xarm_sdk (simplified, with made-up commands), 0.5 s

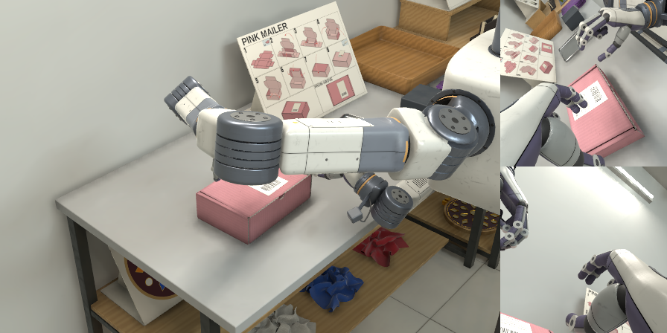R 423 63 156, 97 -2 -26, 25 -10 96, 52, tips 15 13 124, 23 81 125, 7 81 125, -10 40 66, -21 39 59. L 500 248 187, 2 0 -100, 1 100 0, 73, tips 15 -3 125, 24 -91 125, 6 -91 125, -10 -40 66, -21 -39 59. Base. Camera -285 1171 967, 52 -66 -54, -78 -62 0
right.set_servo_cartesian([422.5, 62.8, 156.2, 104.9, -5.1, 87.2])
right.set_gripper_position(462)
right.move_thumb(15.0, 13.4, 124.2)
right.move_index(23.4, 80.6, 125.2)
right.move_middle(6.8, 80.6, 125.5)
right.move_ring(-9.7, 40.4, 65.8)
right.move_little(-21.5, 39.2, 59.3)
left.set_servo_cartesian([499.8, 247.8, 187.3, -179.8, 1.1, 179.6])
left.set_gripper_position(649)
left.move_thumb(14.6, -2.5, 124.6)
left.move_index(23.9, -90.9, 125.4)
left.move_middle(6.3, -90.7, 125.4)
left.move_ring(-9.8, -40.1, 66.1)
left.move_little(-21.1, -39.1, 59.4)
base.move(0.0, 0.0, 0.0)

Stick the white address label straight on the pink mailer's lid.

finish()
